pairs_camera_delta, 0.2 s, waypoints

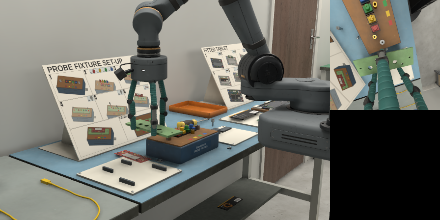R -43 47 1215, 0 97 25, 96 6 -26, 81. Base. Camera 429, 1 -97 -23

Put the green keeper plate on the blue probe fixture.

position x=+25 y=-7 z=+29 rotation rx=+0.0 ry=+21.4 rz=+5.5 grip=-6 | base forward=+0 left=+0 turn_left=+0.0
